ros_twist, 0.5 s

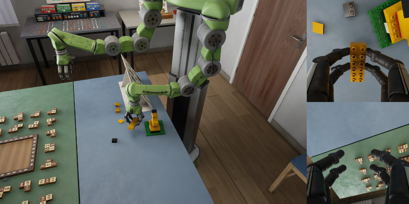R 519 -499 322, 0 1 -100, 76 65 0, 54, tips 19 -35 147, 18 35 147, -18 35 146, -18 -35 147. L 381 -62 100, 1 -1 -100, -38 93 -1, 25, tips 19 21 145, 18 -21 145, -18 -21 145, -18 20 145. Base. Camera 1038 633 1074, -59 -49 -65, -65 76 2

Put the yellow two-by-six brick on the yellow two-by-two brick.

right_twist: {linear: {x: 0.000, y: 0.001, z: 0.000}, angular: {x: 0.00, y: 0.00, z: 0.00}}
right_gripper: {position: 0.054}
right_thumb: {thumb_x: 0.000, thumb_y: 0.000, thumb_z: 0.000}
right_index: {index_x: 0.000, index_y: 0.000, index_z: 0.000}
right_middle: {middle_x: 0.000, middle_y: 0.000, middle_z: 0.000}
right_ring: {ring_x: 0.000, ring_y: 0.000, ring_z: 0.000}
left_twist: {linear: {x: -0.158, y: 0.126, z: 0.127}, angular: {x: 0.00, y: 0.01, z: 0.72}}
left_gripper: {position: 0.010}
left_thumb: {thumb_x: 0.000, thumb_y: 0.000, thumb_z: 0.000}
left_index: {index_x: 0.000, index_y: 0.000, index_z: 0.000}
left_middle: {middle_x: 0.000, middle_y: 0.000, middle_z: 0.000}
left_ring: {ring_x: 0.000, ring_y: 0.000, ring_z: 0.000}
cmd_vel: {linear: {x: 0.000, y: 0.000}, angular: {z: 0.000}}
